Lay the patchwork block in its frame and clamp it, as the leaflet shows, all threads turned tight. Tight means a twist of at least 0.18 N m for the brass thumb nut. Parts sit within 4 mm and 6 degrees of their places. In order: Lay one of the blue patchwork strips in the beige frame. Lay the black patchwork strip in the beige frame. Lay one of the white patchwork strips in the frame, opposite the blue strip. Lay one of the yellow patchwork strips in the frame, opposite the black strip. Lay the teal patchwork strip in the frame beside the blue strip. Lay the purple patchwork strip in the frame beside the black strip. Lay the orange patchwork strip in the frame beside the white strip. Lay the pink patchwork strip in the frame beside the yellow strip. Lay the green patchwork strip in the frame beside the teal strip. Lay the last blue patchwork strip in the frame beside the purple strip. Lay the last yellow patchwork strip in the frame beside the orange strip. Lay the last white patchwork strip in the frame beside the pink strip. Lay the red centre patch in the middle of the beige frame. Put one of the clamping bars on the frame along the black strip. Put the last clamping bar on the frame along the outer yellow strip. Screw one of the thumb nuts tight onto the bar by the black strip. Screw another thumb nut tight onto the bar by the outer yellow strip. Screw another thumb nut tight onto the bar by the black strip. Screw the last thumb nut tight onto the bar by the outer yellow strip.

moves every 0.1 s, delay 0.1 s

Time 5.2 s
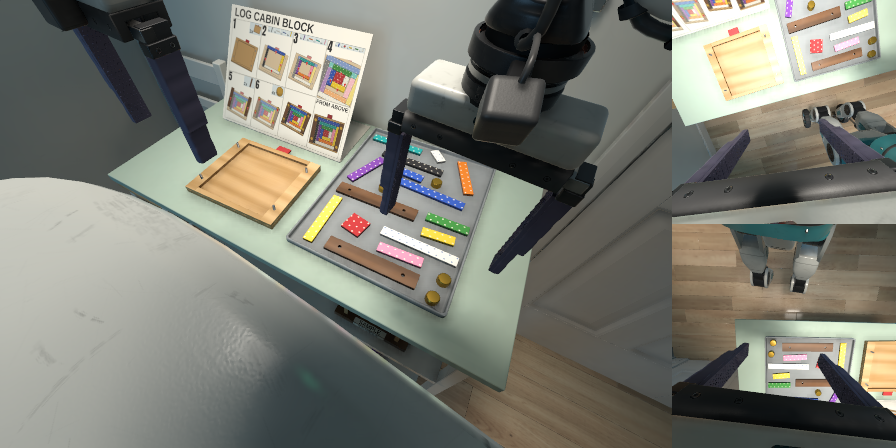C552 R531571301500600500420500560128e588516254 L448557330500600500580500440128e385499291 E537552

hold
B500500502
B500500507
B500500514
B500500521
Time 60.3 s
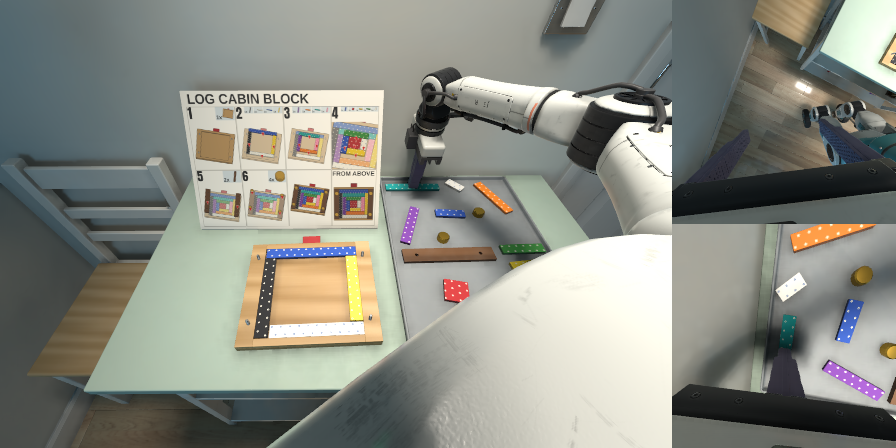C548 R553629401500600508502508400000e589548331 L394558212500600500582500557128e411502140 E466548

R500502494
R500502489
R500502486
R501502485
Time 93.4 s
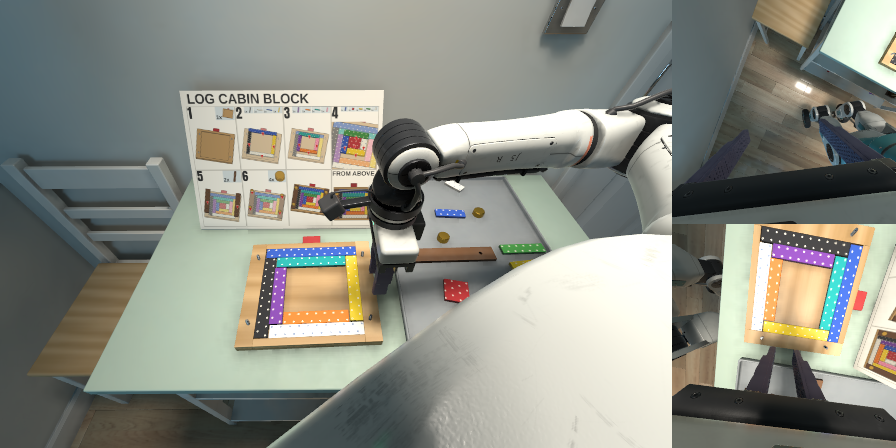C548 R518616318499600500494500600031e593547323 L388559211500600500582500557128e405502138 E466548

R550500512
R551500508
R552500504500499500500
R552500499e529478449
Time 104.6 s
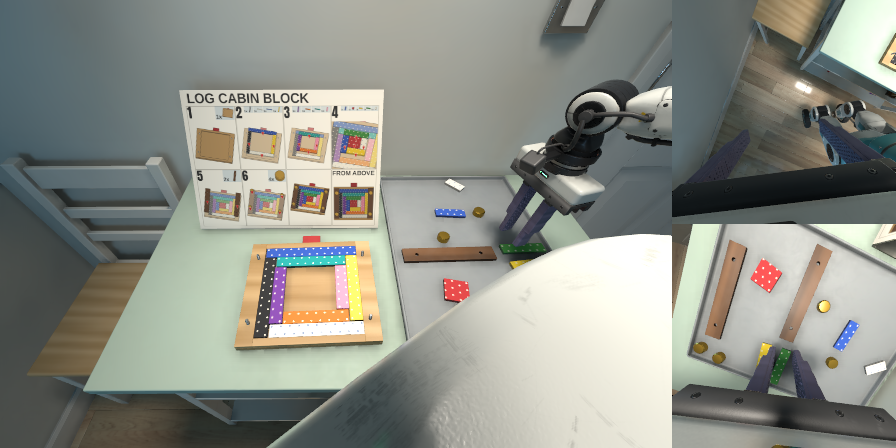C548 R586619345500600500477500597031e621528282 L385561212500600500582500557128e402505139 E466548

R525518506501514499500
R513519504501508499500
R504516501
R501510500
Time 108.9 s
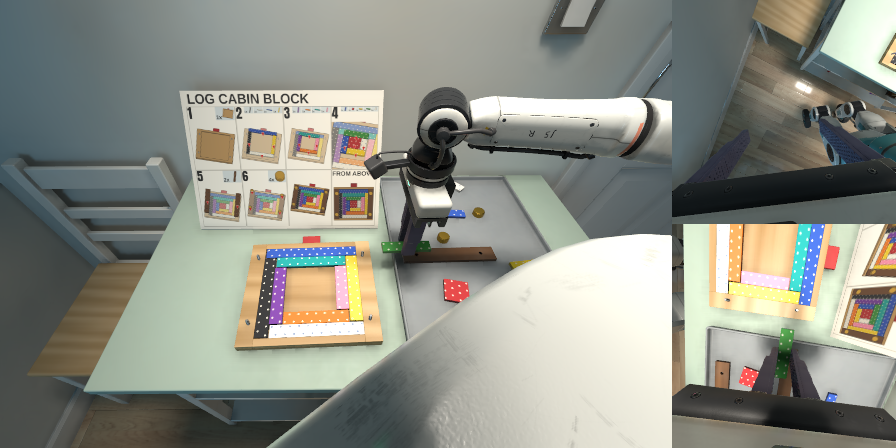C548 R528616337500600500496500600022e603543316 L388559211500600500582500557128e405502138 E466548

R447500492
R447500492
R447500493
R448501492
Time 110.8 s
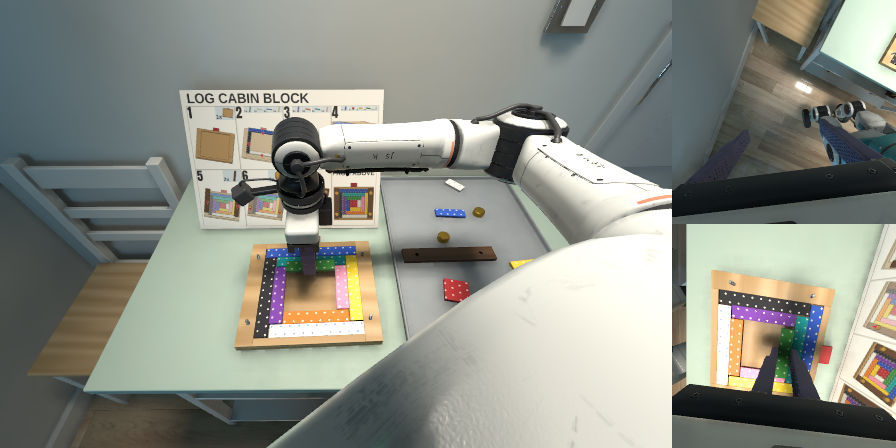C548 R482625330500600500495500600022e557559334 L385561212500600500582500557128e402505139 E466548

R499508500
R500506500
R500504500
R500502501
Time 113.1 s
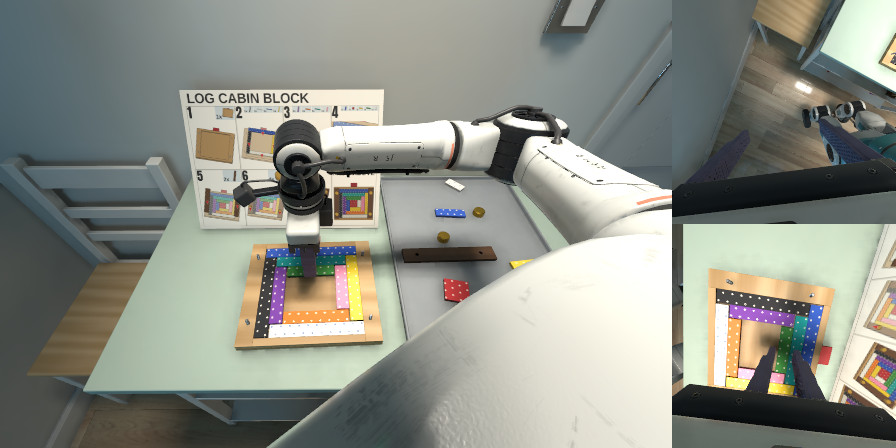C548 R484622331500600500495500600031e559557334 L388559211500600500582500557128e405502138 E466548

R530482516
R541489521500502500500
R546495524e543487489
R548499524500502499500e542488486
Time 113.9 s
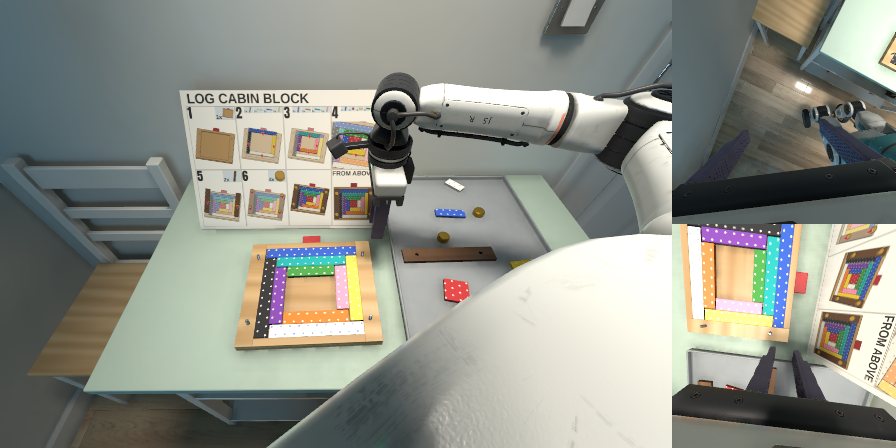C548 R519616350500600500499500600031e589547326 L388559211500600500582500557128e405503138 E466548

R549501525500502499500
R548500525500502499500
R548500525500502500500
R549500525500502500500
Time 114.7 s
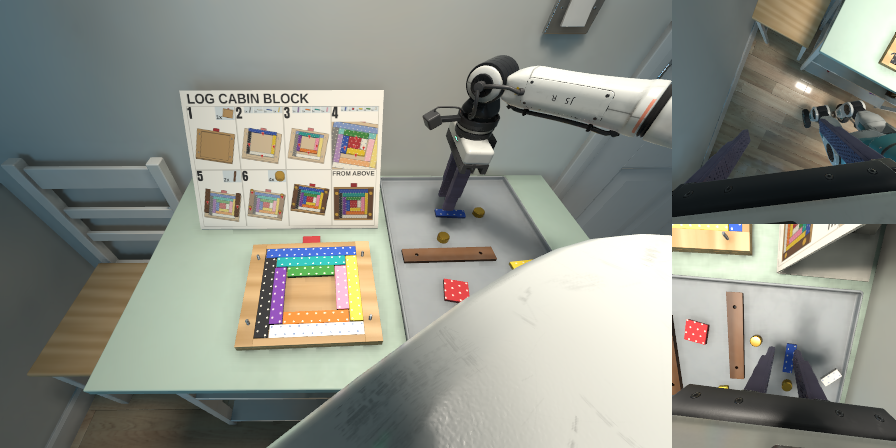C548 R559620372500600499506501600034e604543313 L385561212500600500582500557128e402505139 E466548

R514519507
R505517503
R500511501
R499505500
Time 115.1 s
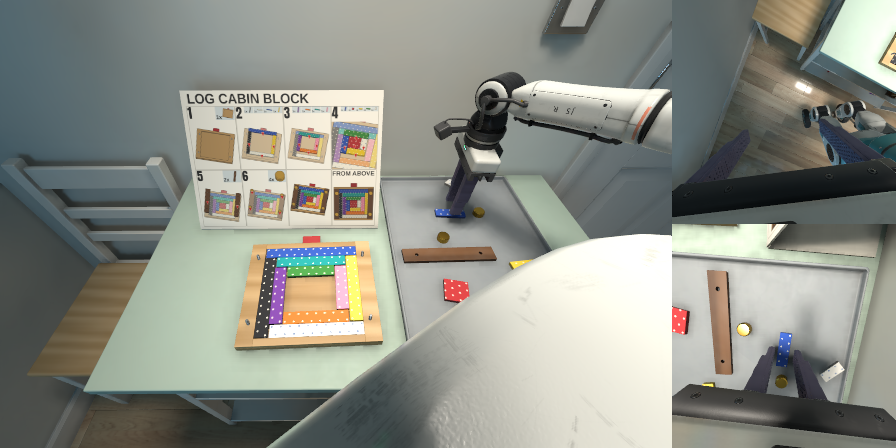C548 R565628375500600500506500600034e604544312 L385561212500600500582500557128e402505139 E466548

hold
hold
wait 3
R501504500
R501508499
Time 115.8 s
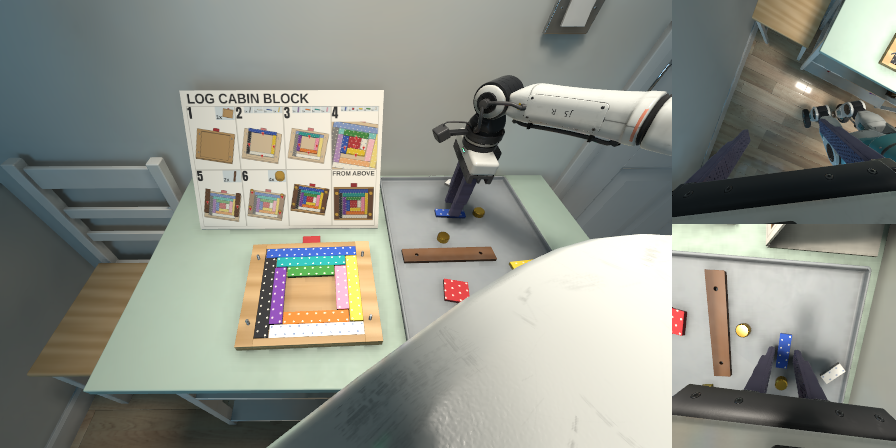C548 R566626375500600500506500600034e606542313 L388559211500600500582500557128e405502138 E466548

R500510499500499500500
R499509500
R500506500
hold
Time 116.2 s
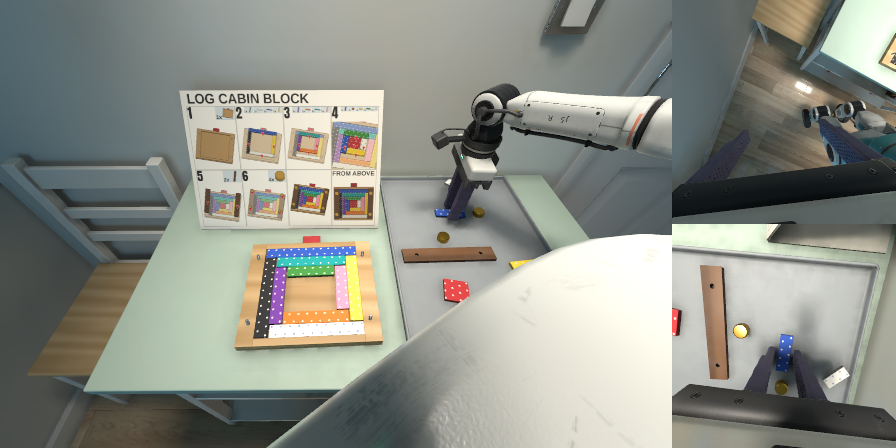C548 R566630374500600500505500600034e605543313 L388559211500600500582500557128e405502138 E466548

hold
R500500501500500500466
hold
hold
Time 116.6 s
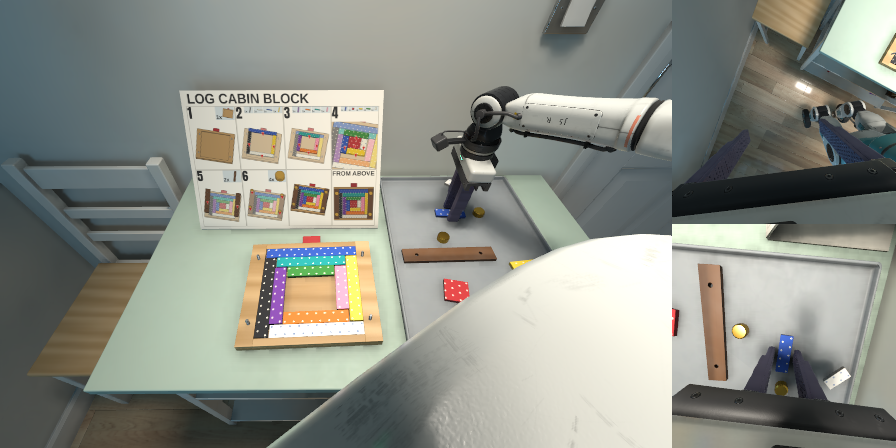C548 R565633374500600500505500600034e604545313 L385561212500600500582500557128e402505139 E466548

R500499500
hold
hold
hold
hold
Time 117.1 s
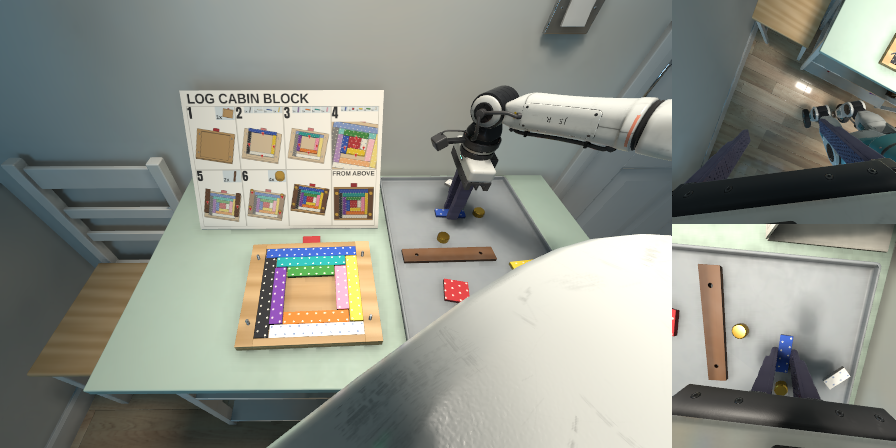C548 R566630375500600500505500600022e605543313 L388559211500600500582500557128e405502138 E466548

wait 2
R500492500
R499483499500501500500
R494476496500505500500
R488474493500509500500
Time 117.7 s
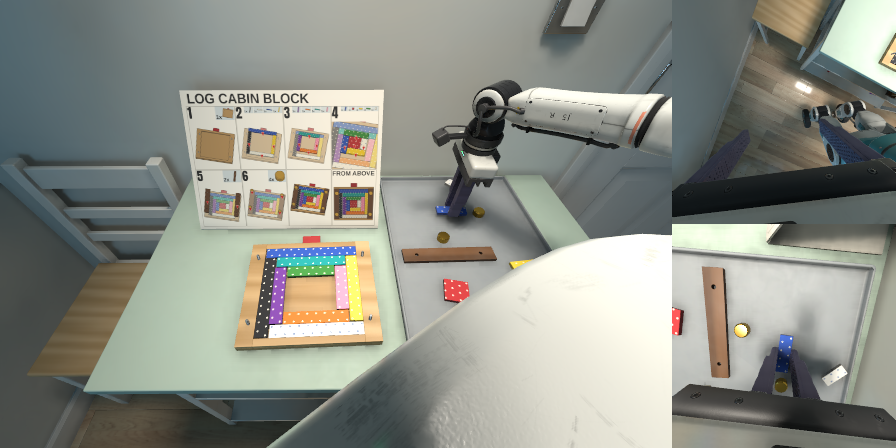C548 R566627374500600500505500600022e606542313 L388559211500600500582500557128e405502138 E466548

R479477487499513500500
R470483482499516500500
R463491478500517500500
R460496476500518500500
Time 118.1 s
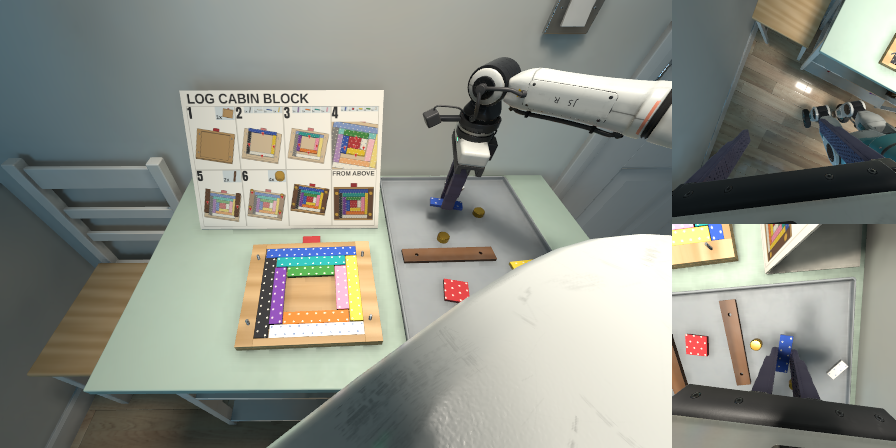C548 R557617369500600500524500597022e606541313 L388559211500600500582500557128e405502138 E466548

R458499474499519500500
R458500475499519500500e487504513
R458500475500519501500
R459500475500519501500
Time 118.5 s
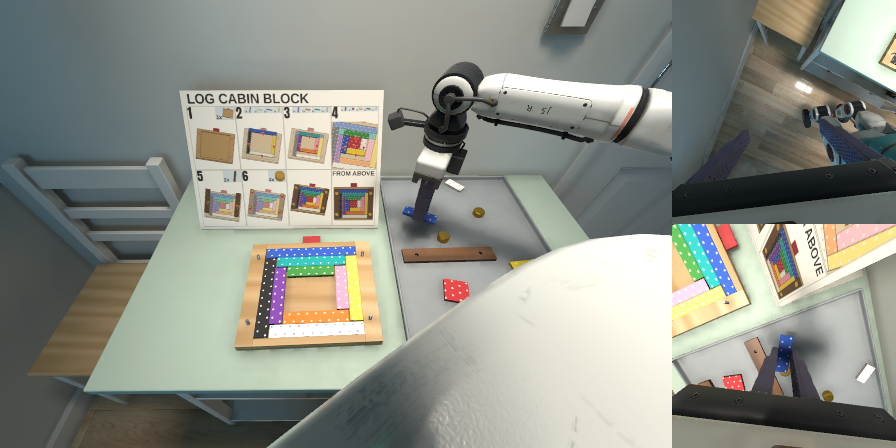C548 R539616358501600500549500587022e602543317 L388559211500600500582500557128e405502138 E466548

R459501474499519500500
R458501475500519500500
R458500475500519501500
R459500475500519501500
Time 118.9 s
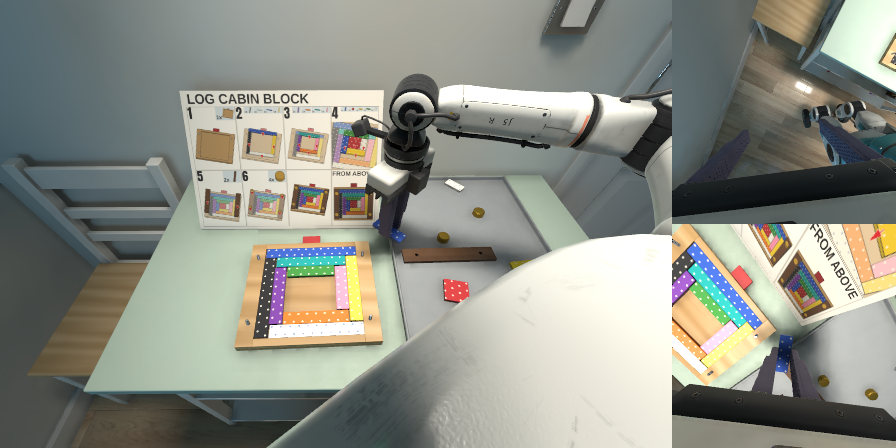C548 R527615348501600500572499570022e599546325 L394558212500600500582500557128e411502140 E466548

R459500475499519500500
R459500475499519500500e464508516
R459500475500519501500e462505514
R459500474500519501500e460509511
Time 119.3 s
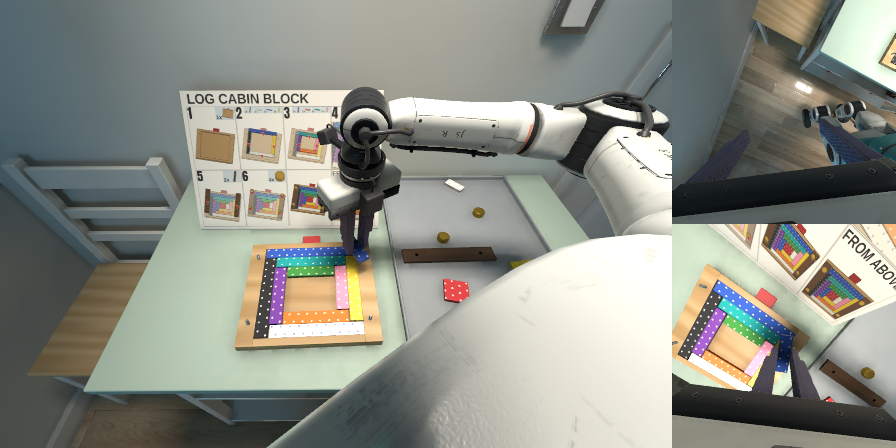C548 R503616336500600500589500547022e578551331 L388559211500600500582500557128e405503138 E466548

R459500474500519500500e456511509
R459502475500519500500e456510507
R462504478500518501500
R467507480500515501500
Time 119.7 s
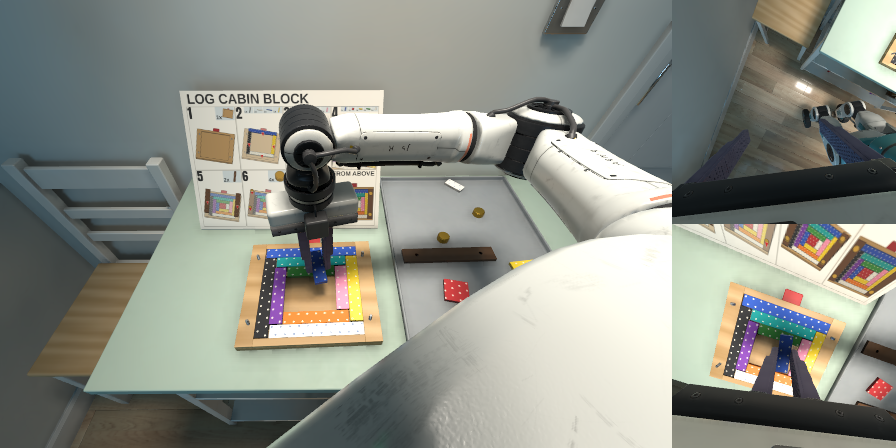C548 R486616324501600500598499520022e559555335 L388559211500600500582500557128e405503138 E466548

R478511486500509501500
R489512493
R496508498500501500500
R498504499
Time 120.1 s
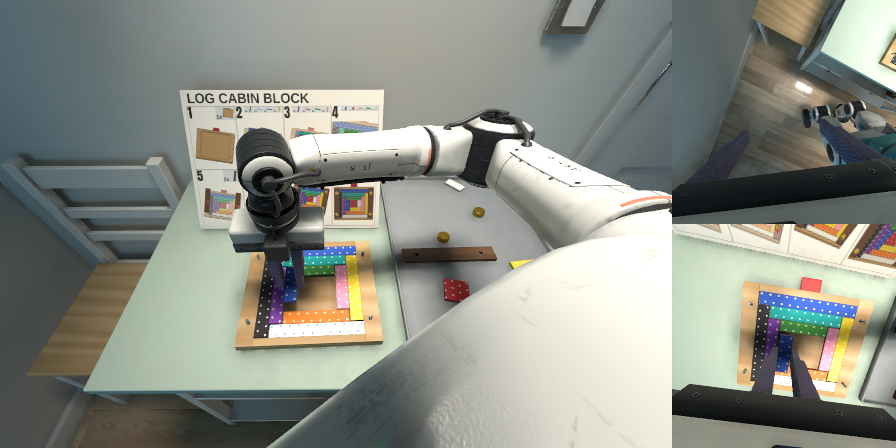C548 R474623318500600500600500505022e547561334 L385561212500600500582500557128e402505139 E466548

hold
hold
hold
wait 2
R501503501
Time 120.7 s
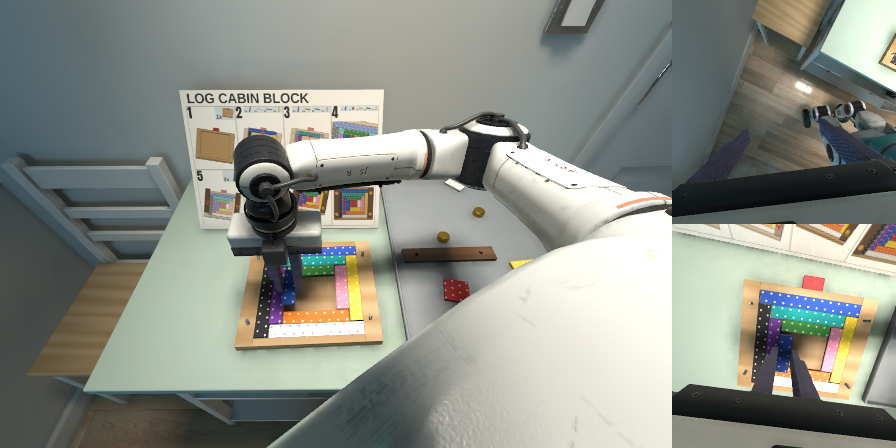C548 R475621318500600500600500505022e548559334 L388559211500600500582500557128e405502138 E466548

R501507501
R501510500
R500510500
R500509500
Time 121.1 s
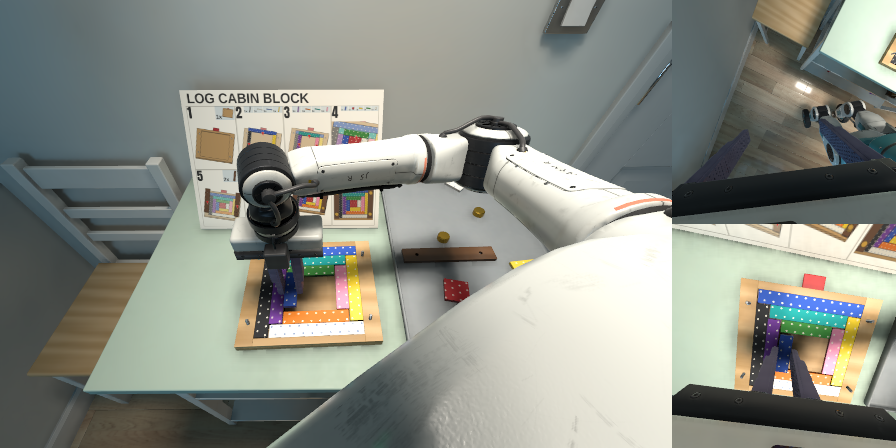C548 R475624318500600500600500505022e548560334 L388559211500600500582500557128e405502138 E466548

R499506500
R499504500
R499503500
hold
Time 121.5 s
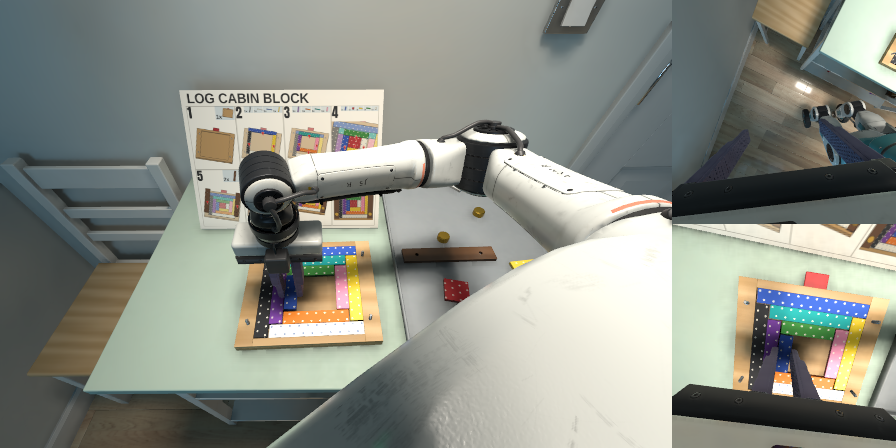C548 R475627318500600500600500505022e548562333 L388559211500600500582500557128e405502138 E466548

R499500500
hold
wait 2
R500500500500500500510
R500500500500500500509
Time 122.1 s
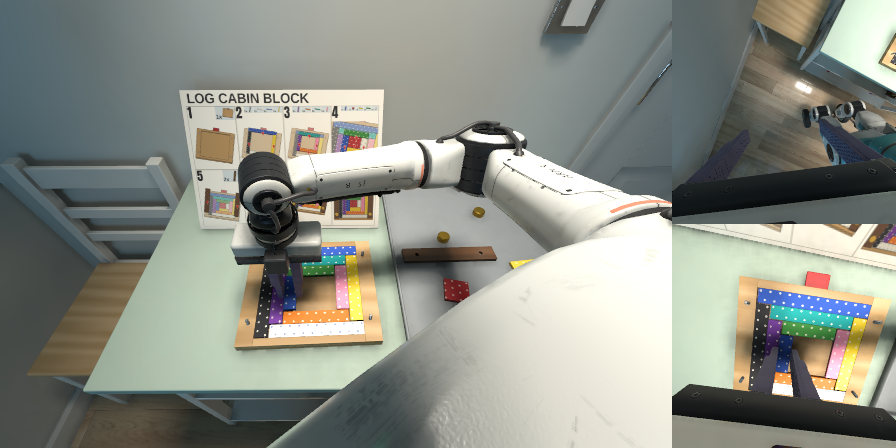C548 R475627318500600500600500505022e548562333 L388559211500600500582500557128e405502138 E466548

hold
hold
hold
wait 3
R500492500
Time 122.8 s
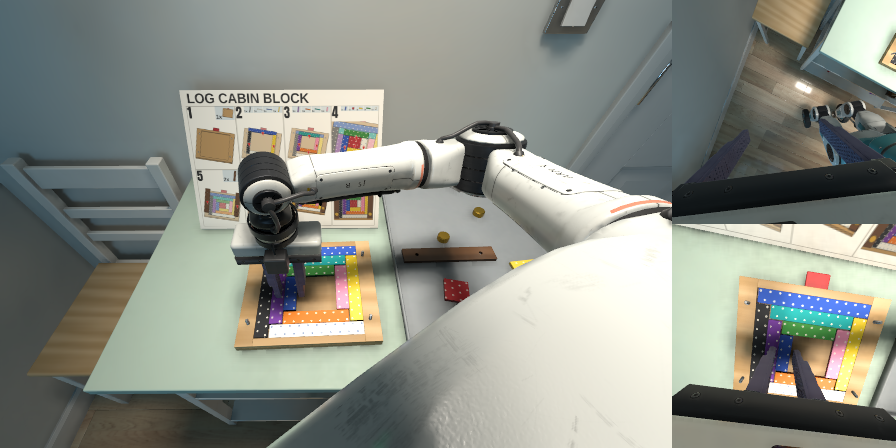C548 R475627318500600500600500505031e548562333 L388559211500600500582500557128e405502138 E466548

R501484500500499500500
R508479501500496500500
R517478503500492500500
R529483504500488500500
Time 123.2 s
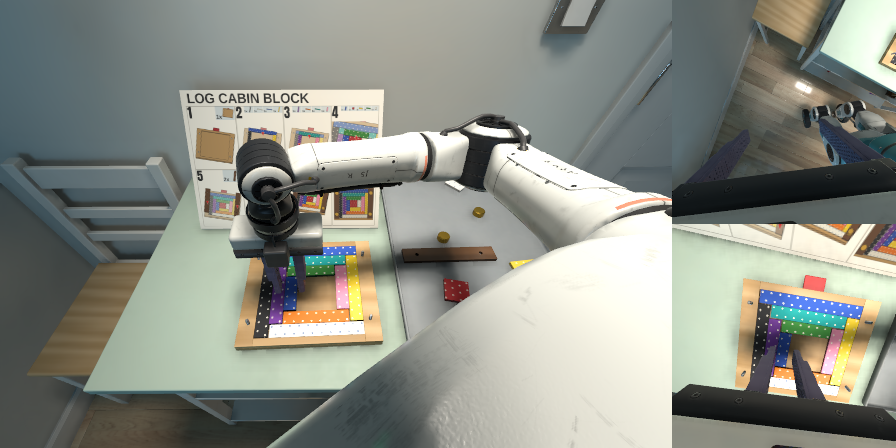C548 R476621318500600500600500508031e549559334 L388559211500600500582500557128e405502138 E466548

R539489505499485500500
R545495506499483500500
R547498507500482499500
R548500507500482499500
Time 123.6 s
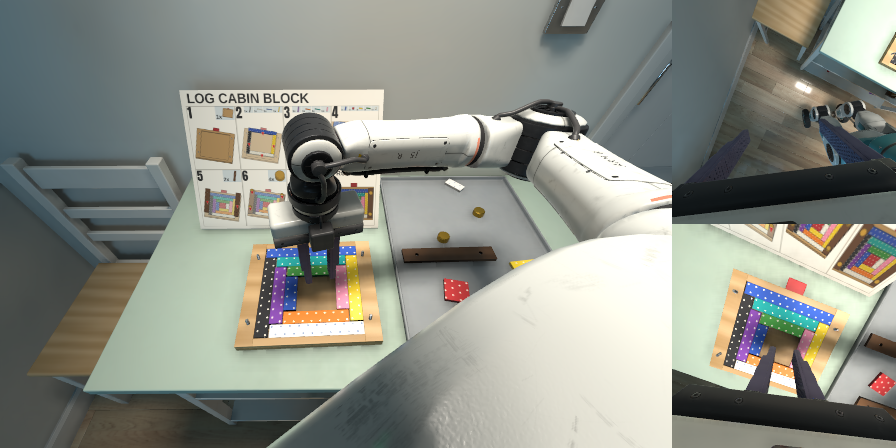C548 R492616320499600500596501529031e566555334 L388559211500600500582500557128e405502138 E466548

R548500507500482499500
R548500506500482500500
R548500506500482500500
R548500507500482499500
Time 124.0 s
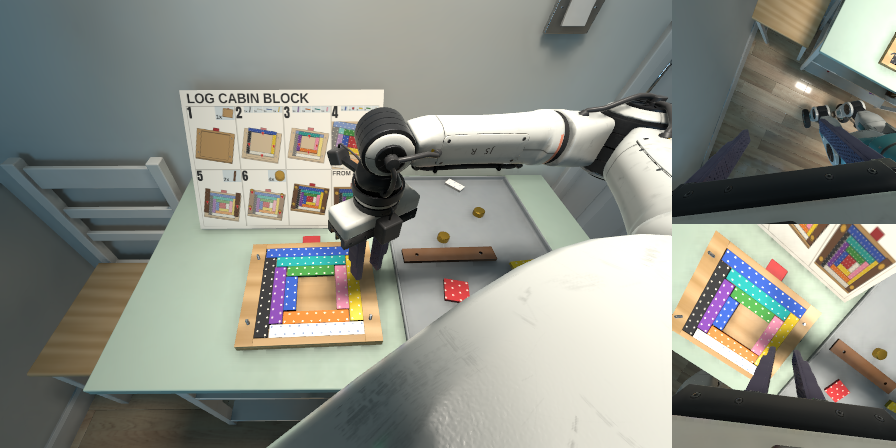C548 R513616324499600500584500554031e588549326 L388559211500600500582500557128e405503138 E466548

R548500507500482499503
R547500507499482499500
R548500507500482499500
R548500507500482500500
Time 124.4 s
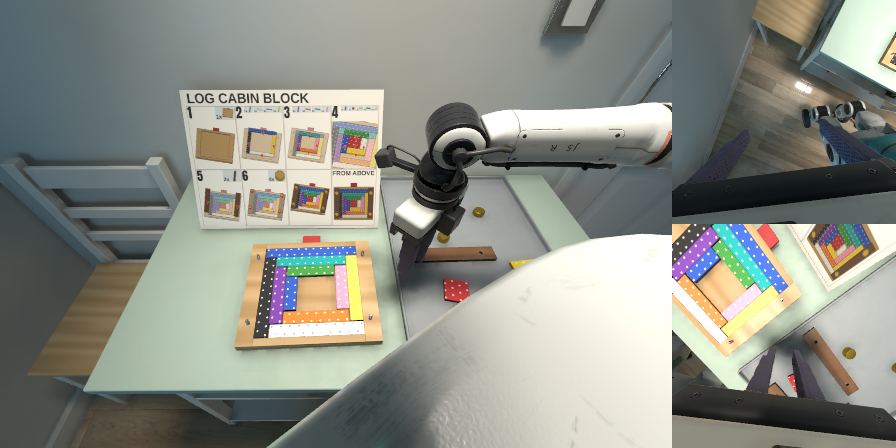C548 R534616327500600500567500574031e607541312 L388559211500600500582500557128e405503138 E466548

R548500506500482500500
R548500507500482499500e519481463
R548500507500481499500e516483464
R548500507500481500500e513484464
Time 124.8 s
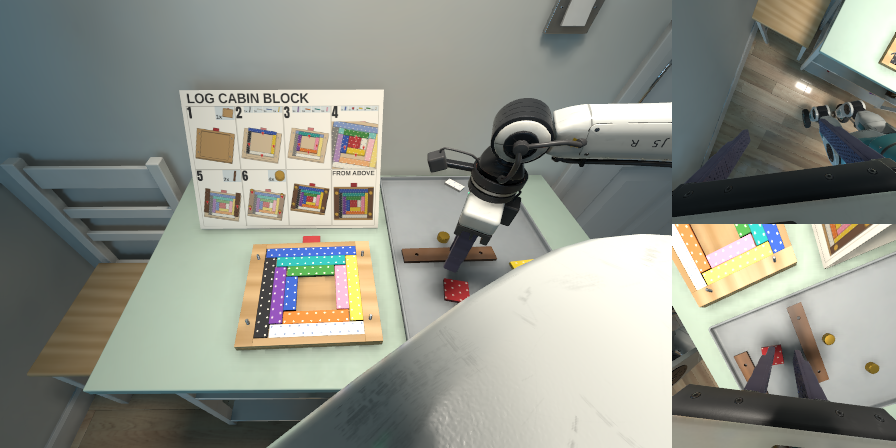C548 R553618330500600500545500589034e617533294 L385561212500600500582500557128e402505139 E466548

R548500506500482500500e509486468
R548500507500482499500e507489472
R547500508500482499500
R547503506500482499500
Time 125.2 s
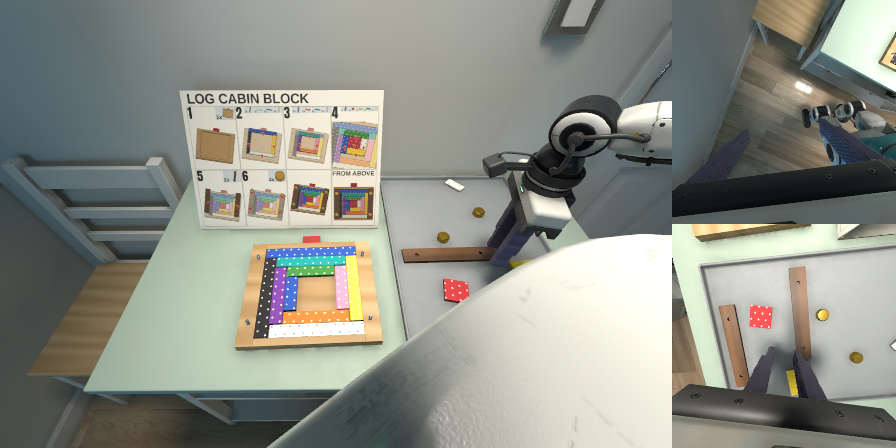C548 R574618333500600500519500598034e621527279 L385561212500600500582500557128e402505139 E466548

R545507506500482500500
R536513505500484500500
R526518504500487499500
R513518502500493499500
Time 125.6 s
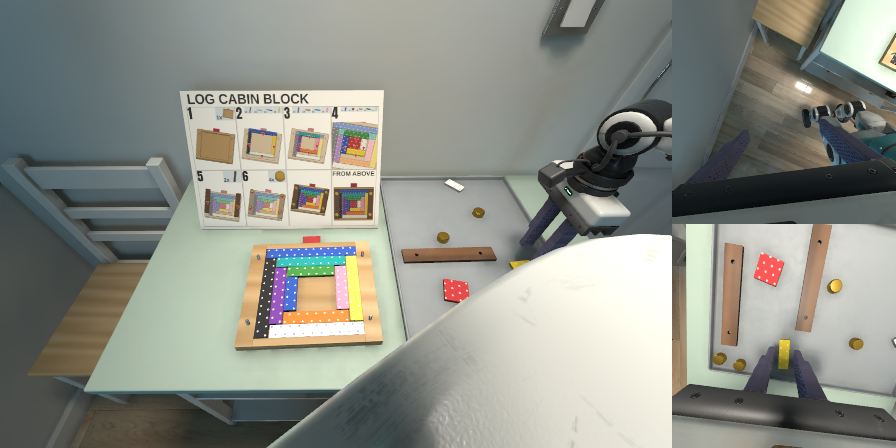C548 R598618337499600500494500600034e628520275 L391558213500600500582500557128e408501141 E466548

R504516500e500506505
R501510500
R500504501
hold
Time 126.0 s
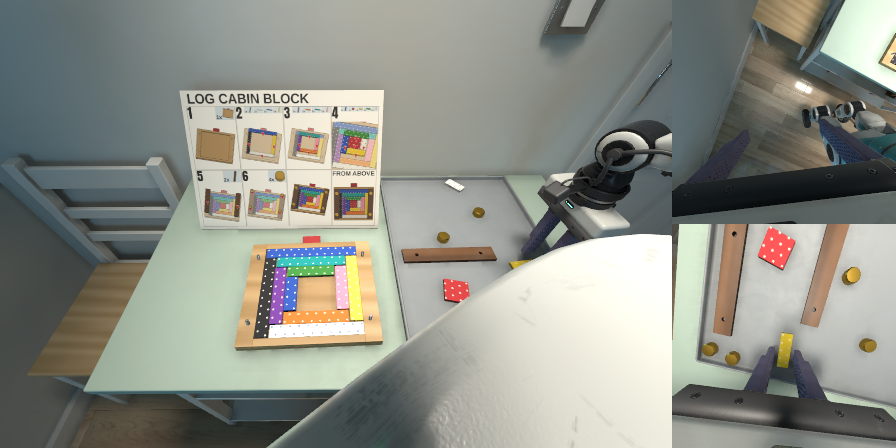C548 R598626336500600500487500599034e624523275 L388559211500600500582500557128e405503138 E466548

hold
hold
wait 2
R500504500
R499509500
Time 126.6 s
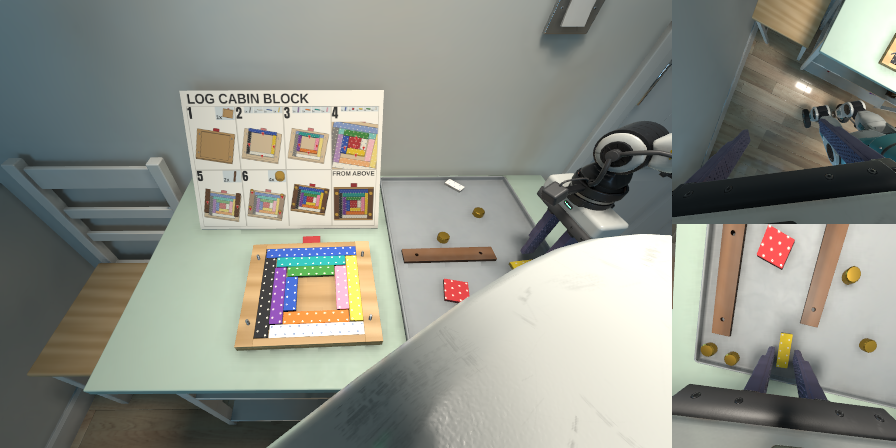C548 R598626336500600500487500599034e624523276 L388559211500600500582500557128e405503138 E466548

R499510500
R500509500
R500506500
R500502500
